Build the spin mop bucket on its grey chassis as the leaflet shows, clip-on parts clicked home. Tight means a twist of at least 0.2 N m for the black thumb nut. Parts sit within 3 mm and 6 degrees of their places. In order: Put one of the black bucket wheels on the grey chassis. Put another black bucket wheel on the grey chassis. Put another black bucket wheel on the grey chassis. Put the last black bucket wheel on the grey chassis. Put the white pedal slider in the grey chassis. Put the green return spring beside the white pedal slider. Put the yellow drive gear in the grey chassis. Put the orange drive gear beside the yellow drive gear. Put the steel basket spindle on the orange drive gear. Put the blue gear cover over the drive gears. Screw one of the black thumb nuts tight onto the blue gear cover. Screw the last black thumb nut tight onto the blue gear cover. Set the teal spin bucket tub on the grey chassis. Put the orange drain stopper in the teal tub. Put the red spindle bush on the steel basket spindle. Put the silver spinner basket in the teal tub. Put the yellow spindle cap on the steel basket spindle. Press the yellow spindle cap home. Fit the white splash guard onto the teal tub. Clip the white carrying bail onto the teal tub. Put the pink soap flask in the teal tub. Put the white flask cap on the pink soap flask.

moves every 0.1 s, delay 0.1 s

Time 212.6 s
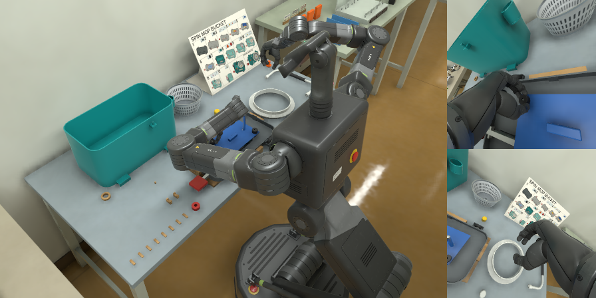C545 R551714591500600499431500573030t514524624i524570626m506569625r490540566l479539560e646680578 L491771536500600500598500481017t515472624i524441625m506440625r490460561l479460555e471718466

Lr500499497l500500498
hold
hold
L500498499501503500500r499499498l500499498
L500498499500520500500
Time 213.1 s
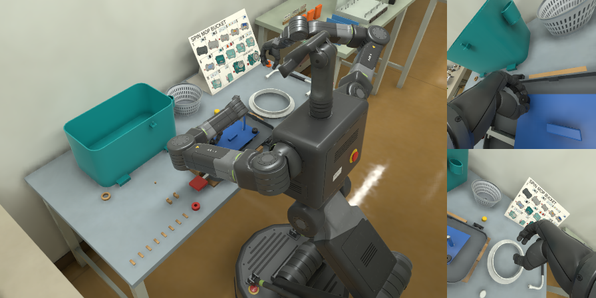C545 R551714591500600499431500573030t514524624i524570626m506569625r490540566l479539560e646680578 L491771536500600500598500481017t515472624i524441625m506440625r491459558l479460553e471718466

L500499499500541500500
L500499499500554500500t501469488i497516494m499514493r500498499l500499499e474482461
L501498499501555500500t498466486i497518493m500514493
L501498499501538500500t494466485i496519492m500514493
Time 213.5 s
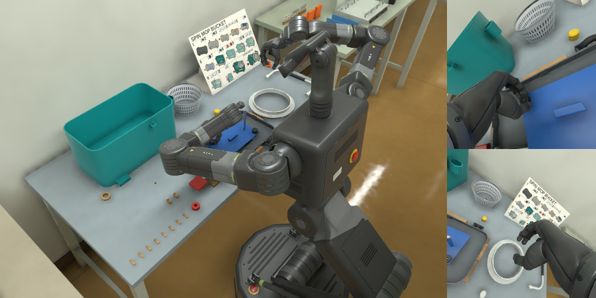C545 R551714591500600499431500573030t514524624i524570626m506569625r490540566l479539560e646680578 L491771536500600499579500439015t523472624i524440625m505442625r490458556l478459551e464714456

Lt490467486i496520491
Lt485468486i496521491
hold
Lt483468486m500511494
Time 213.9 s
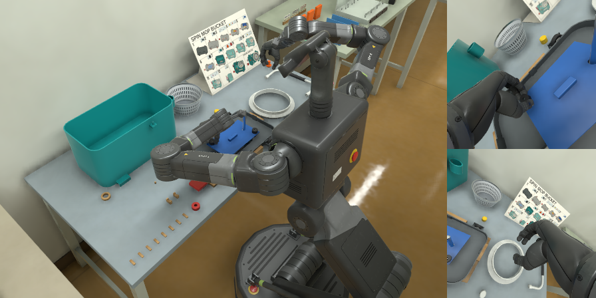C545 R551714591500600499431500573030t514524624i524570626m506569625r490540566l479539560e646680577 L490771536499600500555501417012t528469624i524440625m505444624r490457556l478458551e461711449

L502498499500501499500t494482494i498512496m500506497
Lt499498500i500501500m500501500
Lt500501500i500499500m501499500
Lt500502500i500499500m500498500
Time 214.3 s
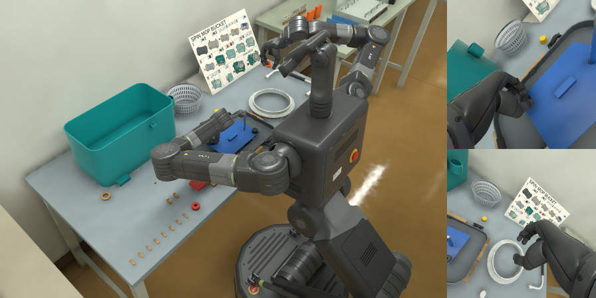C545 R551714591500600499431500573030t514524624i524570626m506569625r490540566l479539560e646680577 L491771536499600500555500416014t529470624i524438626m504444625r490457556l478458551e461711449

Lt499502500i500499500m500497500
Lt499503500i500498500m500497500
Lt495507500i500493499m501490500r500501502l500501501
Lt491504501i499494499m501488500r500502506l501502505
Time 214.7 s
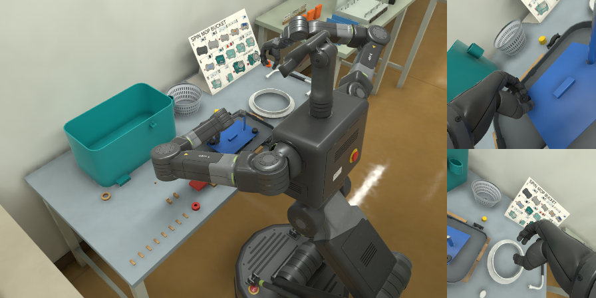C545 R551714591500600499431500573030t514524624i524570626m506569625r490540566l479539560e646680577 L491771536500600500554500416020t528473624i524436626m505440625r490457556l478458551e461711449

Lt490502501m502490500r500501505l500501504
L499499499t492499500m501497500r500501503l501502504
L499492499t495499500r500502504l501502503
L500480499m500502500l501501503e497487502
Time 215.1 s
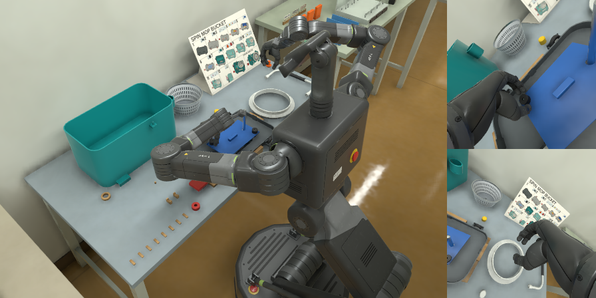C545 R551714591500600499431500573030t514524624i524570626m506569625r490540566l479539560e646680577 L491771536500600500555500416031t517476624i524430625m506429625r490459561l479461556e461711449

L502465500500501501500r500501503e497478504
L505454502t499500500r500500502l500500501e498473506
L510447506500502500500l500500501e501471510
L513447509r500499501l500500501e503472514
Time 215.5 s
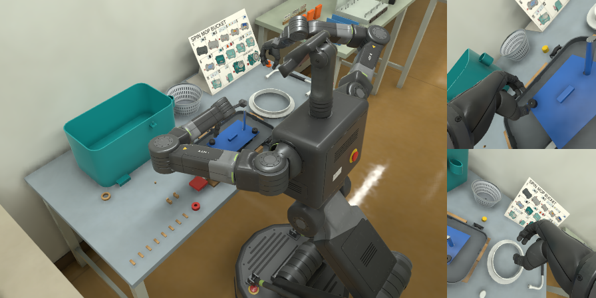C545 R551714591500600500431500573030t514524624i524570626m506569625r490540566l479539560e646680577 L492756537499600500554501416030t515476624i524430625m506431625r490461565l479461558e460704450

L516447511500502500500e506472518
L518449512500502500500e508472519
L519452512500502500500
L520455513
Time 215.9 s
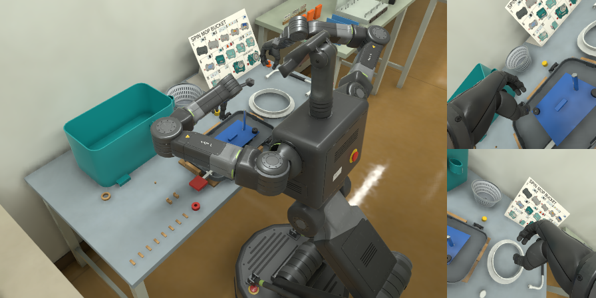C545 R551714592500600499431500573030t514524624i524570626m506569625r490540566l479539560e646680578 L499736542499600500551500414030t515476624i524430625m506431625r490460566l479461559e462692456

L518462511500501500500
L515469509
L509480505500501500500
L504490502
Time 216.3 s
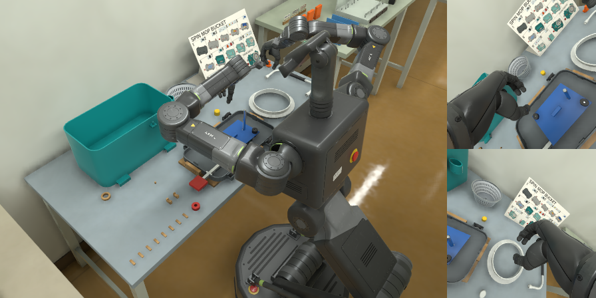C545 R551714591500600499431500573030t514524624i524570626m506569625r490540566l479539560e646680578 L506721546499600500550500414030t515476624i524430625m506431625r490460566l479461559e466684464

hold
hold
hold
B503502503
B509508509
